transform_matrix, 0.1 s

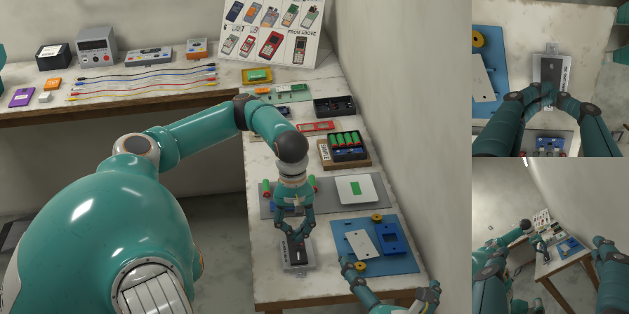R 442 -342 282, 31 95 -7, 85 -31 -42, 126, tips 0 -75 146, 12 74 147, -12 74 147. L 414 78 65, -1 0 -100, -98 20 1, 0, tips 0 5 144, 12 -3 146, -12 -2 145. Base. Camera 100 -1040 995, 15 84 -52, 97 -24 -11
right matrix: 0.420 0.854 0.307 0.442 -0.069 -0.308 0.949 -0.342 0.905 -0.420 -0.070 0.282; gripper: 0.126; thumb: 0.000 -0.075 0.146; index: 0.012 0.074 0.147; middle: -0.012 0.074 0.147
left matrix: -0.203 -0.979 -0.013 0.414 -0.979 0.203 -0.004 0.078 0.007 0.012 -1.000 0.065; gripper: 0.000; thumb: 0.000 0.005 0.144; index: 0.012 -0.003 0.146; middle: -0.012 -0.002 0.145
base: 0.000 0.000 0.000

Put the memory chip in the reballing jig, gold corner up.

right matrix: 0.420 0.854 0.307 0.442 -0.070 -0.307 0.949 -0.342 0.905 -0.420 -0.070 0.282
left matrix: -0.199 -0.980 -0.014 0.414 -0.980 0.200 -0.004 0.078 0.007 0.013 -1.000 0.065; thumb: 0.000 0.005 0.145; index: 0.012 -0.004 0.146; middle: -0.012 -0.003 0.145
